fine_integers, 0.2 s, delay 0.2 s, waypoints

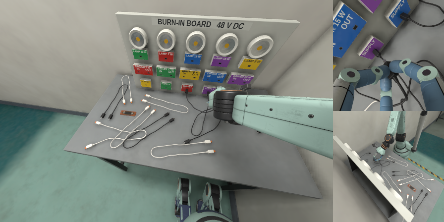R 469 46 938, 74 -19 -65, -67 -16 -72, 5, tips 0 -6 143, 13 3 145, -11 2 145. Base. Head 10 54. Camera 73 222 1324, 59 10 -80, 17 -99 0
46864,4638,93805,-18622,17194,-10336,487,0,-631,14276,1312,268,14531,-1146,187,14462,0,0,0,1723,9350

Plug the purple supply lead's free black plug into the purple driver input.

49894,-1831,96722,-20774,15280,-11886,0,0,174,13802,-874,-504,13232,834,-482,13263,-36,14,0,1723,9351
